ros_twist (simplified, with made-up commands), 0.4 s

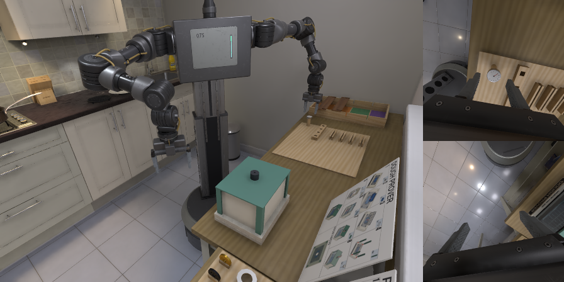R 491 -258 937, 0 0 -100, 0 100 0, 110. L -35 662 855, 1 0 -100, 77 64 0, 57. Base. Camera 1214 -231 1413, -87 15 -47, 20 98 -6

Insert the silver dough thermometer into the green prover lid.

right_twist: {linear: {x: 0.000, y: 0.000, z: 0.000}, angular: {x: 0.00, y: 0.00, z: 0.00}}
right_gripper: {position: 0.110}
left_twist: {linear: {x: 0.000, y: 0.000, z: -0.016}, angular: {x: 0.00, y: 0.00, z: 0.00}}
left_gripper: {position: 0.057}
cmd_vel: {linear: {x: 0.000, y: 0.000}, angular: {z: 0.000}}
